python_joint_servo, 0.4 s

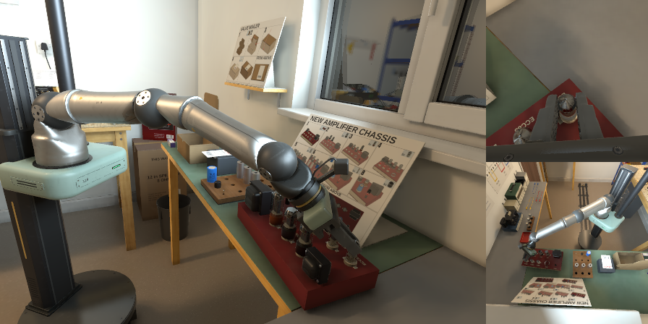R joints 2 78 -40 32 73 37 -46, 919 -149 95, 74 4 -67, 5 -100 0, 19. Torso joints 482. Base. Camera 818 -646 411, -24 91 -33, 96 28 6
arm.servo_j([0.043, 1.368, -0.695, 0.563, 1.278, 0.643, -0.798])
arm.gripper.move(0.019)
torso.move(0.482)
base.move(0.000, 0.000, 0.000)

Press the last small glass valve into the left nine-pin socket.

arm.servo_j([0.049, 1.387, -0.691, 0.545, 1.277, 0.636, -0.794])
arm.gripper.move(0.000)
